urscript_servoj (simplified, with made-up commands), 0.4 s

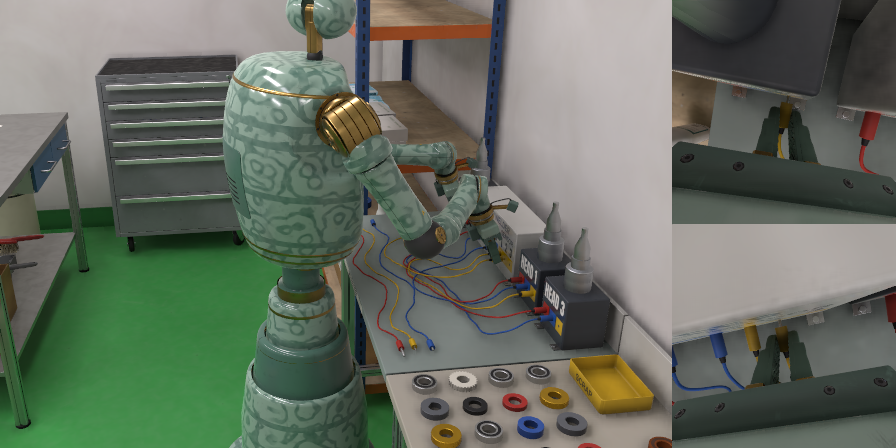R joints 32 10 -43 86 42 -105 86, 508 -104 58, 36 -6 -93, -20 -98 -1, 12. L joints 39 21 -41 75 45 -91 44, 577 238 59, 39 13 -91, -21 -95 -23, 12. Torso joints 394. Base. Camera -472 -1634 908, 30 87 -39, 94 -33 0
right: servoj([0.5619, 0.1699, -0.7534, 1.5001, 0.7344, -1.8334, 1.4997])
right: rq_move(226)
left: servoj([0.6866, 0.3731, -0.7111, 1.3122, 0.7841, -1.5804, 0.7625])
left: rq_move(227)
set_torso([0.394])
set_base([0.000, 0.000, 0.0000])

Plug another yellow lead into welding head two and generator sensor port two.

right: servoj([0.6042, 0.1693, -0.7582, 1.4290, 0.7092, -1.7570, 1.4546])
right: rq_move(254)
left: servoj([0.7374, 0.3349, -0.7247, 1.2083, 0.7469, -1.5022, 0.7212])
left: rq_move(255)
set_base([-0.001, 0.000, 0.0006])
